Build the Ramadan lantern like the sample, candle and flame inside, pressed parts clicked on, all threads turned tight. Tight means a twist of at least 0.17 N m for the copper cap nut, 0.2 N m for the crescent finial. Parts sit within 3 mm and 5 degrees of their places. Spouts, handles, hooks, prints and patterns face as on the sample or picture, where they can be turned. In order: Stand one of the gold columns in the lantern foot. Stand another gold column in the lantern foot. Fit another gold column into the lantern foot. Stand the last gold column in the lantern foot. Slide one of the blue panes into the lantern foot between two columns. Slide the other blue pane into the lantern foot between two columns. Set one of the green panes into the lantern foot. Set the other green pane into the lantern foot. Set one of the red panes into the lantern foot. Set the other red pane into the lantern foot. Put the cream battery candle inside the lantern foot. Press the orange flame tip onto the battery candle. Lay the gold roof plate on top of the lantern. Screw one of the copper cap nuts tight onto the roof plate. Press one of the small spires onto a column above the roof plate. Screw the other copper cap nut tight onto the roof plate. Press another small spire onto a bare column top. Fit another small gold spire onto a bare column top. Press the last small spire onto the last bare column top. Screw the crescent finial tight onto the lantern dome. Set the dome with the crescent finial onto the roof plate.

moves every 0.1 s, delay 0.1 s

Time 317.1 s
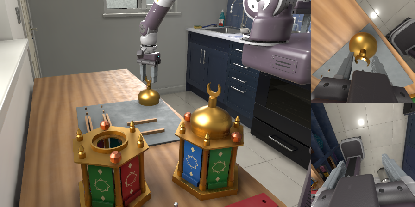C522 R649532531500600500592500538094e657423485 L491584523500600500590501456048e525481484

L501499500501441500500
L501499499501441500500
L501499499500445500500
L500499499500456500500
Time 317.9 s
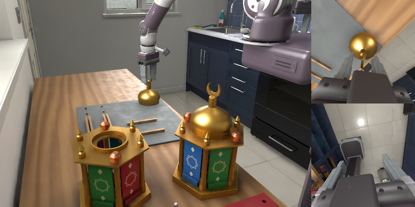C522 R649532531500600500592500538094e657423485 L491584523500600500563500578048e525481484

hold
L501499499500500500460
L500499500500500500460
L500499500500500500464
L501499499
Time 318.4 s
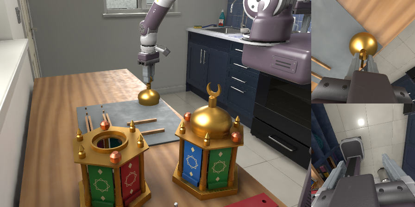C522 R649532531500600500592500538094e657423486 L491584523500600500563500578007e525481484

hold
hold
L501500499500506500500
L501502499500519500500
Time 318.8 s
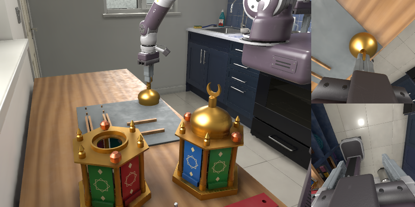C522 R649532531500600500592500538094e657423485 L491584524500600500563500578005e525481484

L501503499500534500500
L501503499499548500500
L501503499499549500500
L501503499500536500500
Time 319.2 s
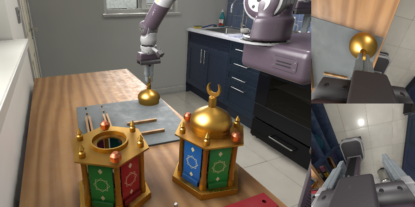C522 R649532531500600500592500538094e657423486 L491584523500600500595500532005e525481484

L501503499499525500500
L501503499499521500500
L501504499500519500500
L501504499500519500500
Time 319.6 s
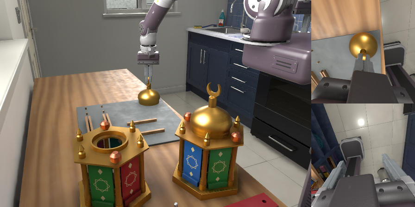C522 R649532531500600500592500538094e657423486 L490584524500600500600500495005e525481484

L501503499499528501500
L501504499499543501500
L501504499499547501500
L502504498499536501500
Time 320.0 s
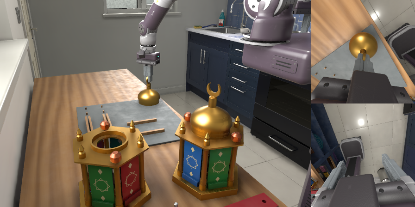C522 R649532531500600500592500538094e657423486 L490584524500600501590500455005e525482484

L502504498499525501500
L502504498499521501500
L501504498499520501500
L501504498500520501500
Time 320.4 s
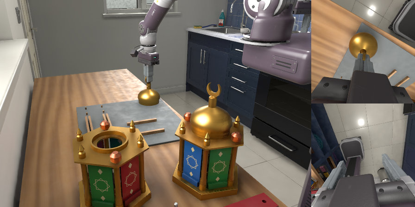C522 R649532531500600500592500538094e657423486 L490584524500600500559500420005e525481484

L501504498500527501500
L501504498499543501500
L501504498499555501500
L502504498499559501500
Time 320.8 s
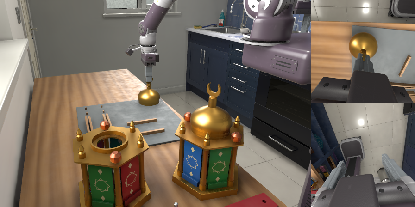C522 R649532531500600500592500538094e657423486 L490584524501600500523500403005e525482484

L502504498500555501500
L501504498500544501500
L501504498500530501500
L501504498500515501500
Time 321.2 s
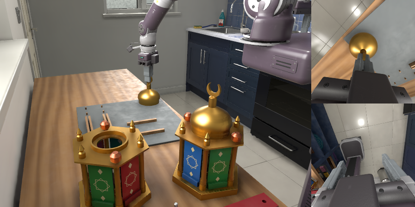C522 R649532531500600500592500538094e657423486 L490584524501600500444500417005e525482484

hold
hold
L500499499500500500500
hold
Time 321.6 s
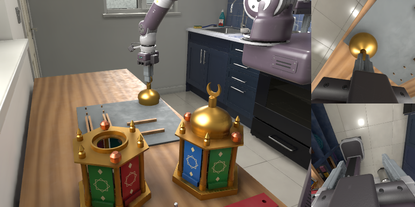C522 R649532531500600500592500538094e657423486 L490584524501600500437500422005e525482484

hold
hold
L501499499501500501540
L501499499500500501540
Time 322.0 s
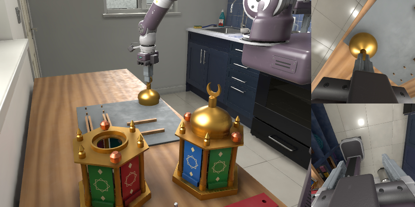C522 R649532531500600500592500538094e657423485 L490584524501600500437500422008e525482484

L501499499500500500524
L500499500
hold
L501499499500490501500
